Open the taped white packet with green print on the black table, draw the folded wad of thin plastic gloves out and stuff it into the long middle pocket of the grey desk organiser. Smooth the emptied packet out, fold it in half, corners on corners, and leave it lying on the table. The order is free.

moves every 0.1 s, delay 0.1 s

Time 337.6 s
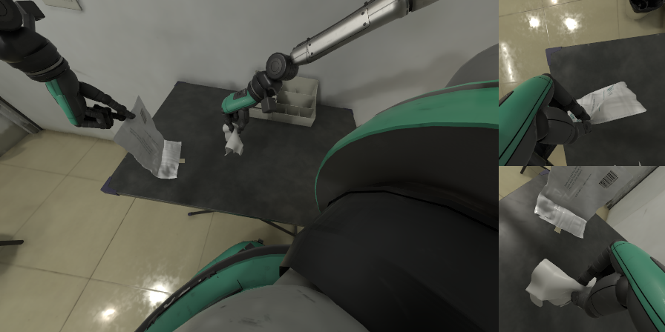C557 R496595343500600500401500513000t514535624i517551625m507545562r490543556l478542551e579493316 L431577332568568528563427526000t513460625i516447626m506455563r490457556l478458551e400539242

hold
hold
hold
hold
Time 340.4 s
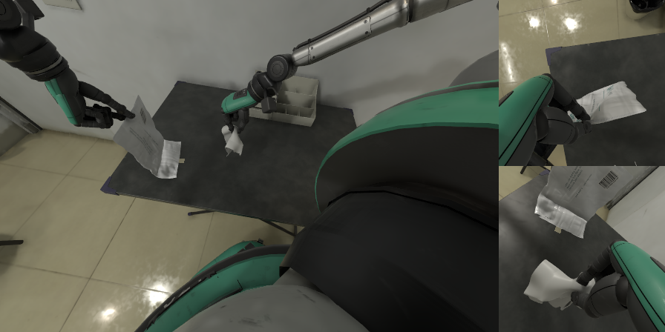C557 R496595343500600500401500513000t514535624i517551625m507545562r490543556l478542551e586501316 L431577332568568528563427526000t513460625i516447626m506455563r490457556l478458551e400539242

R500500499500499500500e519534501
Re521538499
R500500499e519540498
R503499502500503500500e518541495 L501496500500501502500
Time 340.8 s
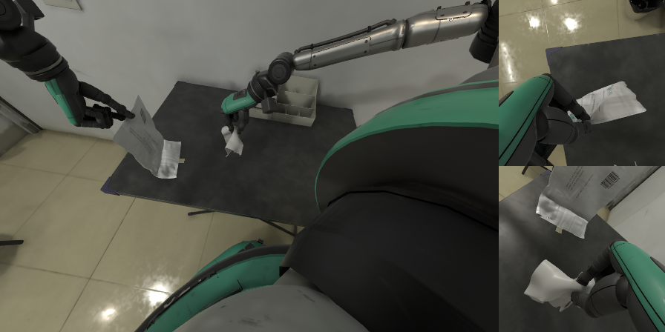C557 R496595343500600500401500513000t514535624i517551625m507545562r490543556l478542551e594516316 L431577332568568528563427526000t513460625i516447626m506455563r490457556l478458551e400539242

R511497507500508500500e523553486 L504488499501502506500
R516495510501512501500e525577476 L507480497501503509500
R519493512501514502500 L510475496501504511500
R522492513501516502500 L510472497500505513500
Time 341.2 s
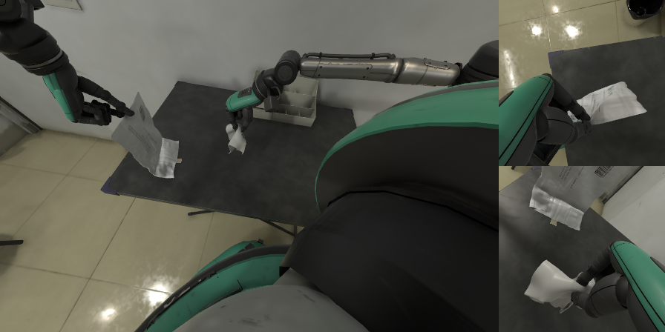C557 R500594346499600501403499524000t513535624i517551625m507545562r490543556l478542551e603543308 L433572331562574527570432524000t513460625i516447626m506455563r490457556l478458551e401534243

R526492516501518501500 L510473497501506513500
R526492517501519500500 L510475497502507513500
R526492517501519500500 L510481496503510512500
R526492516501519501500 L510487496503512511500
